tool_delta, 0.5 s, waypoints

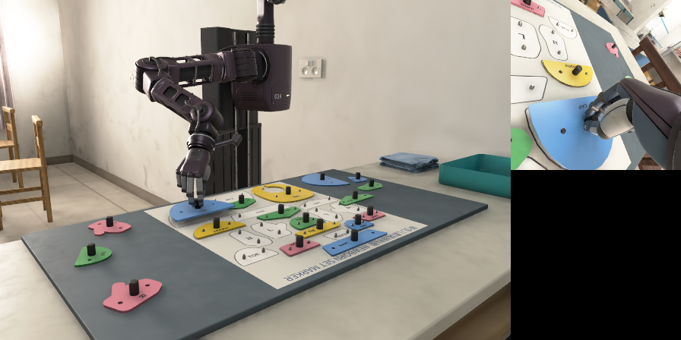R -128 286 918, -3 100 0, -21 -1 -98, 6, tips 13 28 105, 20 44 105, 5 49 106, -8 34 51, -18 34 46. Base. Camera 333, 0 23 97, 100 0 0

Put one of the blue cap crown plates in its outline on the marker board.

R500501511500498498494t500507498i500499499m500495498r500500501l500500500 B500500500
